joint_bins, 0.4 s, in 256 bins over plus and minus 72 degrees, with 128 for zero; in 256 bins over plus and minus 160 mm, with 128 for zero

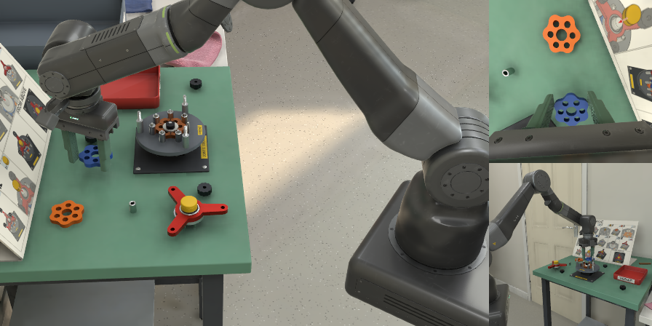R joints -26 52 63 0 65 -75, 642 213 890, 0 -1 -100, 98 20 0, 53. Torso joints 432. Base. Camera -81 912 1705, 38 -66 -64, -85 -52 3

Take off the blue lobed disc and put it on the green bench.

128 132 130 128 122 133 157 128 128 128 128
